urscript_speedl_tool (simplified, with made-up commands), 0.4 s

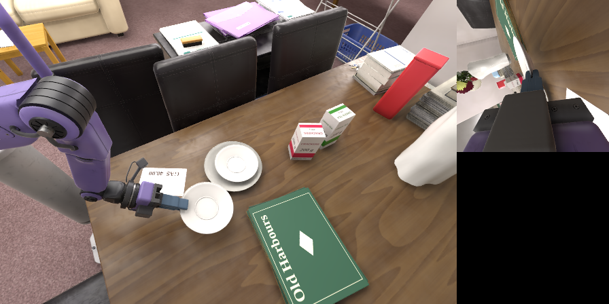R -106 574 211, 88 47 0, -47 88 1, 3. Camera 1410, 3 83 56, 100 -3 0

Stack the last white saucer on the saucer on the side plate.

speedl(in_tool([-0.215, -0.056, 0.108, 0.00, -0.19, -0.11]), a=5)
rq_move(255)
